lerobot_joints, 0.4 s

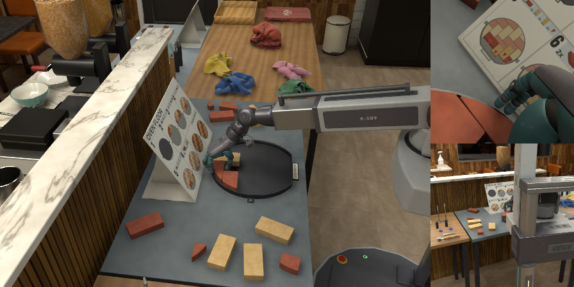R joints 2 74 117 29 -45 -50, 709 55 833, 0 1 -100, 84 53 1, 46, tips 15 17 122, 24 77 123, 7 78 123, -8 30 71, -18 31 64. Torso joints 700. Base. Camera 311 1068 1745, 30 -75 -59, -93 -36 -2
{"j1.pos": 1.9, "j2.pos": 73.7, "j3.pos": 116.8, "j4.pos": 29.0, "j5.pos": -45.3, "j6.pos": -49.6, "grip.pos": 49, "thumb_x.pos": 15.1, "thumb_y.pos": 17.0, "thumb_z.pos": 121.6, "index_x.pos": 24.2, "index_y.pos": 77.3, "index_z.pos": 123.0, "middle_x.pos": 6.8, "middle_y.pos": 78.1, "middle_z.pos": 122.8, "ring_x.pos": -7.8, "ring_y.pos": 29.7, "ring_z.pos": 70.8, "little_x.pos": -17.5, "little_y.pos": 30.5, "little_z.pos": 63.5, "t1.pos": 699.6, "forward.pos": 0.0, "left.pos": 0.0, "turn_left.pos": 0.0}

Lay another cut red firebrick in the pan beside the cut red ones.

{"j1.pos": 0.0, "j2.pos": 76.4, "j3.pos": 88.2, "j4.pos": 24.0, "j5.pos": -44.9, "j6.pos": -39.5, "grip.pos": 60, "thumb_x.pos": 15.2, "thumb_y.pos": 11.4, "thumb_z.pos": 121.6, "index_x.pos": 23.2, "index_y.pos": 83.0, "index_z.pos": 123.0, "middle_x.pos": 6.8, "middle_y.pos": 83.8, "middle_z.pos": 122.8, "ring_x.pos": -8.4, "ring_y.pos": 31.4, "ring_z.pos": 76.3, "little_x.pos": -17.3, "little_y.pos": 31.8, "little_z.pos": 69.8, "t1.pos": 699.6, "forward.pos": 0.1, "left.pos": 0.1, "turn_left.pos": 0.0}
